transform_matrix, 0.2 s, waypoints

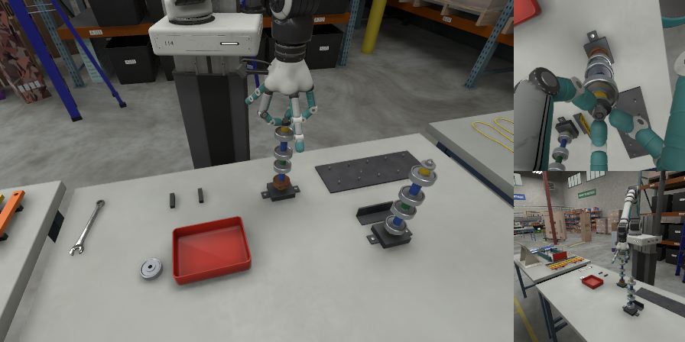R 453 299 240, 0 -1 -100, -53 85 -1, 21, tips 0 -18 133, 112 -37 130, 11 15 133, -11 15 132, -109 -35 133. Base. Camera 999 274 575, -74 -6 -67, -7 100 -1
matrix: -0.846 -0.533 -0.001 0.453 -0.533 0.846 -0.007 0.299 0.005 -0.005 -1.000 0.240; gripper: 0.021; thumb: 0.000 -0.018 0.133; index: 0.112 -0.037 0.130; middle: 0.011 0.015 0.133; ring: -0.011 0.015 0.132; little: -0.109 -0.035 0.133
base: 0.000 0.000 0.000

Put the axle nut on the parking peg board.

matrix: -0.994 -0.108 -0.005 0.454 -0.108 0.994 -0.007 0.299 0.006 -0.006 -1.000 0.240; thumb: 0.000 -0.019 0.132; index: 0.113 -0.037 0.129; middle: 0.011 0.015 0.132; little: -0.113 -0.036 0.130
